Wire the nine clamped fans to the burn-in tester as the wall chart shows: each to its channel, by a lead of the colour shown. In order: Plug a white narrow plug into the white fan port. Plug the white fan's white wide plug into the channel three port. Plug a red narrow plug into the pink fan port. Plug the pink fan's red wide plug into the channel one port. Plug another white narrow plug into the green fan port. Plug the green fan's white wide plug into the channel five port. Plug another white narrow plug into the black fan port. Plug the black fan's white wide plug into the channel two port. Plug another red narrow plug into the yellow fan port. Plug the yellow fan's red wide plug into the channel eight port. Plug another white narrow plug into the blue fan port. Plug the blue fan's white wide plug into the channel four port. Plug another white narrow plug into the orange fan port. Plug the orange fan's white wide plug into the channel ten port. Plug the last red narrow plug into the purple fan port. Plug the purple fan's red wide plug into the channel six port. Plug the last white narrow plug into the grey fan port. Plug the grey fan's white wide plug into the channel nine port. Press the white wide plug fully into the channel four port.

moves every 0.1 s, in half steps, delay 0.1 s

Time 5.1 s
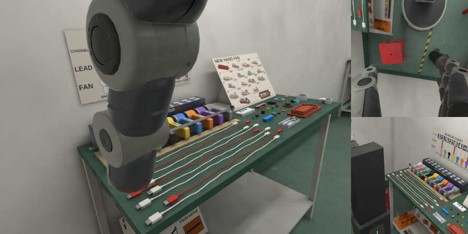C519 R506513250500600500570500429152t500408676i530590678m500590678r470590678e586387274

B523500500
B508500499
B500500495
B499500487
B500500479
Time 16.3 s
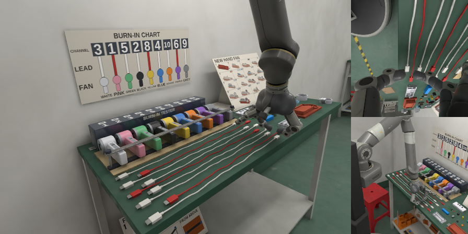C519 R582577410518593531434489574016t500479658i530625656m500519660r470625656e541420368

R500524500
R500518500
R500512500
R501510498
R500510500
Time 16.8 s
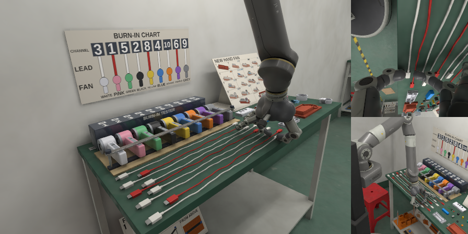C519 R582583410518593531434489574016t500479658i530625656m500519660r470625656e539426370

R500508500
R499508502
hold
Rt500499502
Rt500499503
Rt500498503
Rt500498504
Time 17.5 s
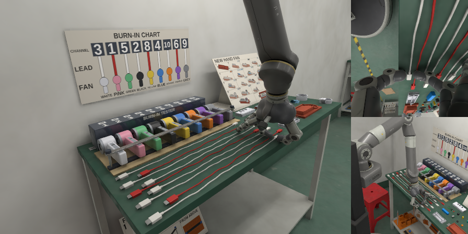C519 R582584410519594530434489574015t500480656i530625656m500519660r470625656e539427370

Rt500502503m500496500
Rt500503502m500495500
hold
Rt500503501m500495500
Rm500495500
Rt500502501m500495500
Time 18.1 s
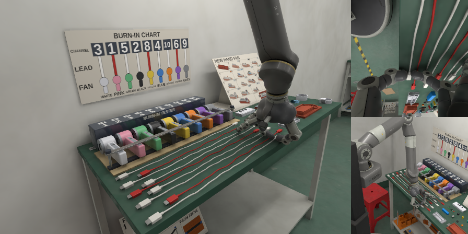C519 R583584409519594530434489574006t500484657i530625656m500513660r470625656e539427370

Rt500498501i500499501m500499499r500499501
Rt500500499i500495504m500496497r500495504
Rt500501499i500493506m500495496r500493506
R497504503i500492506m500495497r500492506
R497500503i500492506m500495498r500492506
R497494503t500502500i500492506r500492506
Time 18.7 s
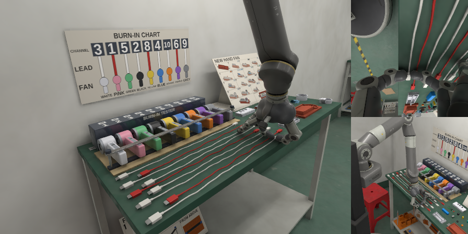C519 R582584410519593530434489574005t500483656i530618662m500512659r470617663e539427370

R499486502t500503500i500492505m500495498r500492505
R500478500t500503500i500492505m500497499r500492505
R501476498t500502500i500492505m500498499r500492505
R501480498i500497503r500497502
R500486500i500500501r500501500
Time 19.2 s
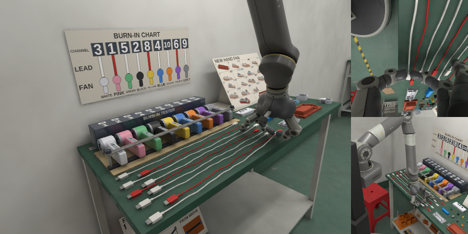C519 R582579410518593531434489574005t500483658i530606670m500511660r470606670e540423369

Rt500502499i500503498m500497499r500503498
R500498500
Ri500503498r500502499
hold
R497498500t500503499m500496498r500502499
R488492498500502503500t500504498i500495503m500494497r500496502
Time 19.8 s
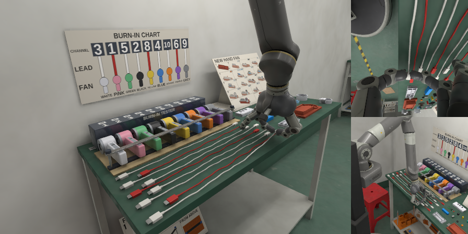C519 R582578410518593531434489574005t500483658i530610668m500511660r470609668e541421368

R478480495499504504500i500493504r500492504
R461462490498508509500t500505498i500492505m500493496r500492505
R442448488498512514500i500492504r500493504
R434440486497514516500i500493504m500492496r500493504
R429438485497514516500t500506497m500491495r500494503
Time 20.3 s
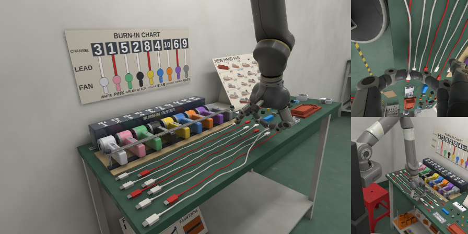C519 R573570408514595529439485578005t500483658i530602673m500511660r470602673e545411364

R426438485497514516500t500507496i500495502m500489494
R429442485499514517500t500508495i500497501m500488493r500497501
R426446485499514517500t500509495m500487493
R425450486499514520500i500499500m500485491
R421456485499516523500t500510494
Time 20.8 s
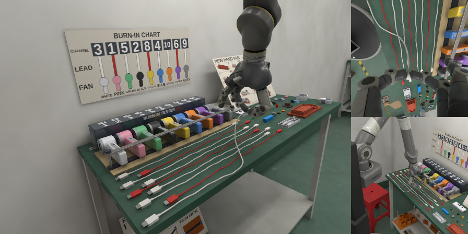C519 R553554403502596527454477586004t500483658i530595676m500511660r470595676e554393353

R422464487499518523500
R418470486501518524500m500486492
R416476484502520525500
R416482484501520527500
R415486486502520528500
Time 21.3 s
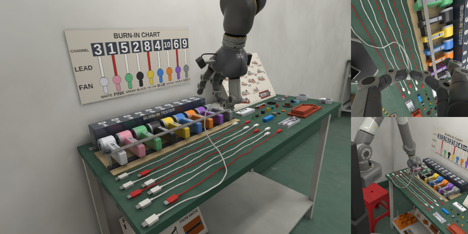C519 R530544399486595529475469592004t500483659i530594676m500511660r470595676e559387347

R414488487504522529500
R412490483503522531500
R411492485503522531500
R412494486503522531500
R412492483504522529500
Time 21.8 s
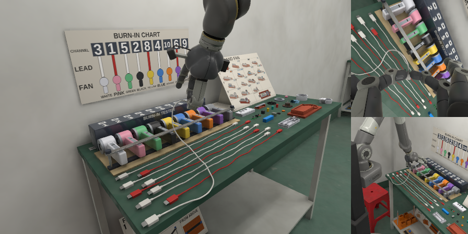C519 R505540395468588536505464593004t500483659i530594676m500511660r470595676e557388348

R412492483504522529500
R414496485504520529500
R417500490504520529500
R421504491505522531500
R424508494505522531500
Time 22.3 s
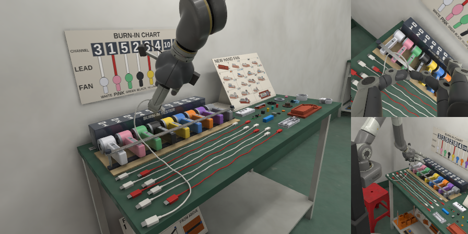C519 R481539392454576546534467588004t500483659i530594676m500511660r470595676e548395347

R430514496505520531500
R433520498507520532500
R439526504507520532500
R441532505508518531500
R444534508508520531500
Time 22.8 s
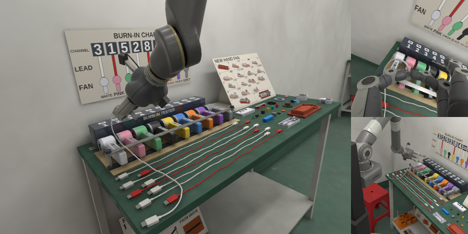C519 R461543391445558560560477577004t500483659i530594676m500511660r470595676e534410349

R445536509508520531500
R449536507507518529500
R455536507506514526500
R468532504507510519500
R480530502505508512500
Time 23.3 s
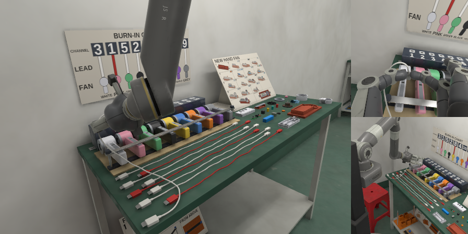C519 R447552394444539573577491563004t500483659i530594676m500511660r470595676e522433348

R492528501
R497524500t500508496m500489494r500499500
R500518500t500505497i500499501m500493496
R500510500
hold
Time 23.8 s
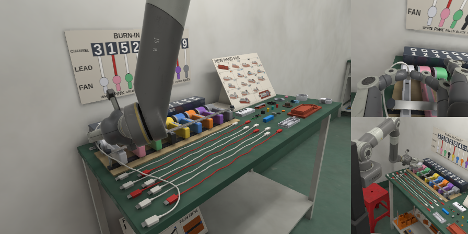C519 R444559394445534576580494560004t500483659i530594676m500511660r470594676e518444346

Ri500501500r500501500
hold
hold
R500502500499498502500
R500502500499496502500
R500504500500492500500
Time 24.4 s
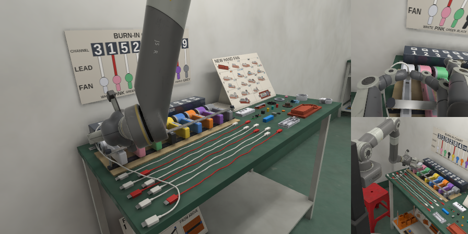C519 R444560394444534575579495561004t500483659i530595676m500511660r470595676e518444347

R500504500500490500500
R501504498500492500500
R501502498500494500500
hold
hold
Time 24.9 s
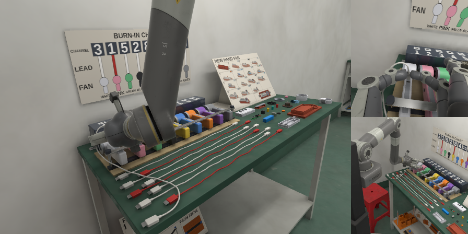C519 R444561394439534571575495566004t500483659i530595677m500511660r470594676e519444348

hold
hold
R500502500
R500506500
R500510500
R500510500
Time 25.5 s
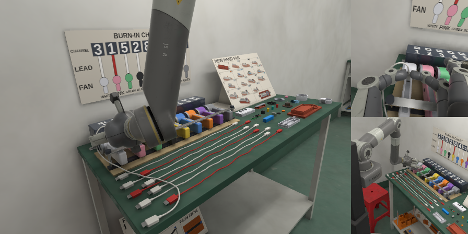C519 R444561394439534571574495567004t500483659i530595677m500511660r470595676e519445348

R500508500
hold
R500504500t500506497m500492496
Rt500507496m500490495
Rt500508496m500489494
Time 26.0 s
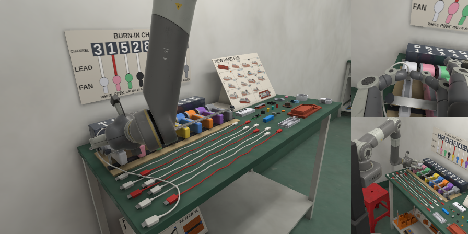C519 R444563394438534571574495567004t500483659i530595677m500511660r470594676e518446348

Rt500508495m500487493
Rt500509494m500486492
Rt500510494m500485491
R500502500498500499500t500511493m500483490
R500502500495500496500t500512493
R500502500491500492500m500482490
R500502503486502488500
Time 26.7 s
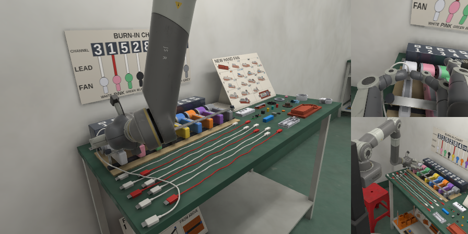C519 R444563394439536571574495567004t500483659i530595677m500511660r470594676e519445348

R500502503482502484500t500511493i500499500m500484490
R502502501479502482500t500508495m500488493r500499501
R502502501478500479500t500507496i500498500m500490495
R500502503478500479500i500499500m500489494r500499500
R500504503482502484500t500509495i500501500m500487493
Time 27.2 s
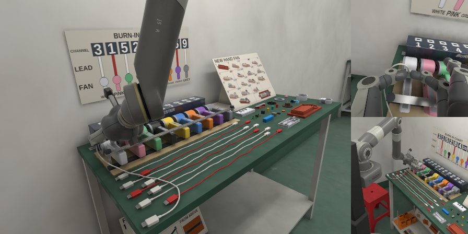C519 R444563394447556564574495567004t500483659i530594677m500511660r470594677e522435350

R500508503488502490500t500508496i500501500m500489494
R500514503492500494500t500509495m500487493r500501500
R502520501t500510495m500485492
R503520503t500511494m500484491
R503522503498500499500t500512493m500482489
